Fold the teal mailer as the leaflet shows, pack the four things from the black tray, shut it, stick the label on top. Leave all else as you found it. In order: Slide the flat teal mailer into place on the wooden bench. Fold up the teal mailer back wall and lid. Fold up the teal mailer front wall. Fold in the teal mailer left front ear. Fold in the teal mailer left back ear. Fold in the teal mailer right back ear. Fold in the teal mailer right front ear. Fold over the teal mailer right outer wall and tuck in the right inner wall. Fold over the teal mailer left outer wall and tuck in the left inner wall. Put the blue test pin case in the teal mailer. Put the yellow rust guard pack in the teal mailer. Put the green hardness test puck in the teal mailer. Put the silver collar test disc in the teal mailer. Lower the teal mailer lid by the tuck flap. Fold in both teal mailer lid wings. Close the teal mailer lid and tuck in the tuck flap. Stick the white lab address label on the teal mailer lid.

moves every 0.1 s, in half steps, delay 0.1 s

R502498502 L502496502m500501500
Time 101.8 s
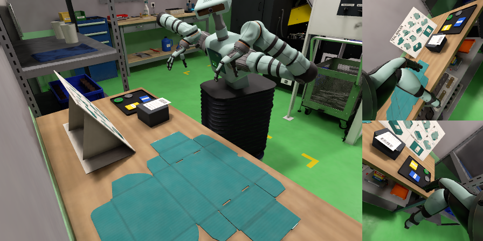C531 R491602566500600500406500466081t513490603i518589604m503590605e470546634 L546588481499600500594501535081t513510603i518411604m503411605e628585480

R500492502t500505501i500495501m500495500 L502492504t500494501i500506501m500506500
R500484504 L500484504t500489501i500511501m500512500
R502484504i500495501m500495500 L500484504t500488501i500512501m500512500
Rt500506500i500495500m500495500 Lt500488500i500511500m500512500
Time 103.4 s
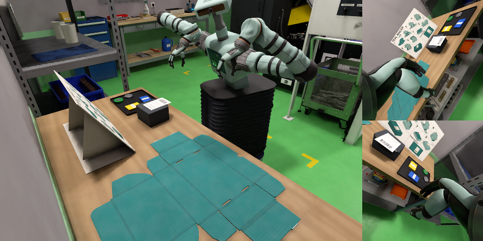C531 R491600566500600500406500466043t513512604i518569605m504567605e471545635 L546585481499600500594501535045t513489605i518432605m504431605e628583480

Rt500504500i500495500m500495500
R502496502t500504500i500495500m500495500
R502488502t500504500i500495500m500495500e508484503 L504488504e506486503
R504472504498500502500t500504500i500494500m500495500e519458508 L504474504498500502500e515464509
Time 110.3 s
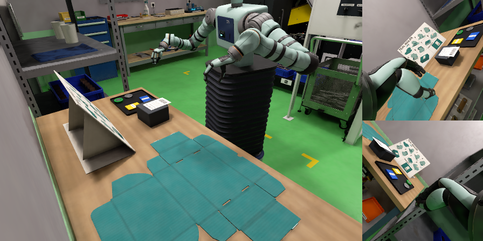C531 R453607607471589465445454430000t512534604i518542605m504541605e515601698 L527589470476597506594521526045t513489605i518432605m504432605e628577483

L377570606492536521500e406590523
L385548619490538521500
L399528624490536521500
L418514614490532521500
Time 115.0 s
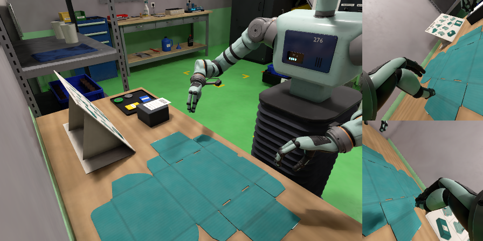C531 R508607445482589458466454418000t512533604i518540605m504540605e543601550 L567605363454589498589546504045t513489605i518432605m504432605e675604373

hold
hold
Rt500503499
hold
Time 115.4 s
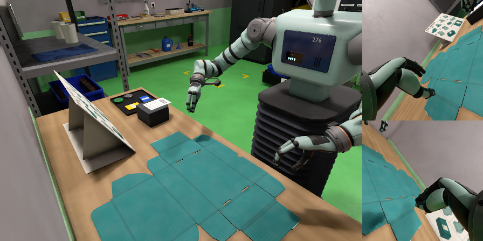C531 R507607445483589458466454418000t512532603i518540605m504540605e543601550 L567605363455589498589545504045t513489605i518432605m504432605e675604373

hold
hold
Re516524482
Re537548464
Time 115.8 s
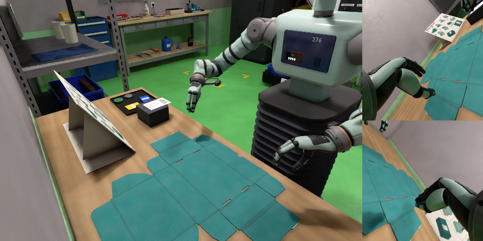C531 R507607445482589458466454418000t512532604i518540605m504540605e543601550 L567605363455589498589545504045t513489605i518432605m504432605e675604373

Re546554452
Re549552445
Re551548439
Re541536446
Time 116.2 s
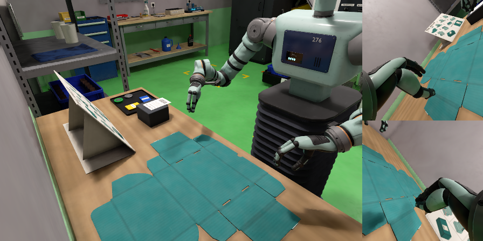C531 R507607445483589457466454418000t512532604i518540605m504540605e552612541 L567605363455589498589545504045t513489605i518432605m504432605e675604373

hold
hold
hold
Le493510511
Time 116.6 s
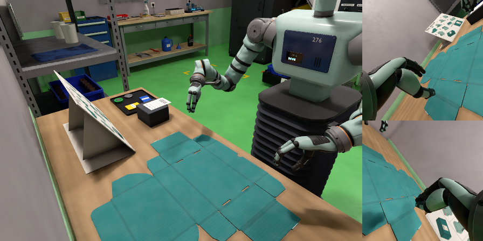C531 R507607445483589458466454418000t512532604i518540605m504540605e558616534 L567605363455589498589545504045t513489605i518432605m504432605e675604373

Le481528528
Le471536539
Le473532535
hold
